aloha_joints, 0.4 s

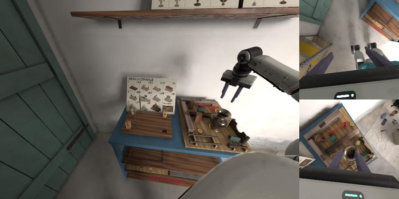R joints 117 99 -99 81 -110 100 62, 306 -722 257, 4 -25 -97, -99 -12 -1, 44. L joints 121 60 -87 129 -59 103 -107, 299 230 348, 0 0 -100, 0 -100 0, 128. Torso joints 355. Base. Head -33 35. Camera 144 -48 601, 69 -45 -58, -54 -84 0
[2.109, 1.054, -1.511, 2.245, -1.022, 1.802, -1.875, 1.00, 2.037, 1.720, -1.729, 1.420, -1.917, 1.738, 1.090, 0.35, 0.355, 0.000, 0.000, 0.000, -0.576, 0.615]

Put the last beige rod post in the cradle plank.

[2.109, 1.053, -1.512, 2.244, -1.022, 1.802, -1.875, 1.00, 1.954, 1.775, -1.768, 1.220, -1.879, 1.589, 0.974, 0.35, 0.355, 0.000, 0.000, 0.000, -0.576, 0.615]
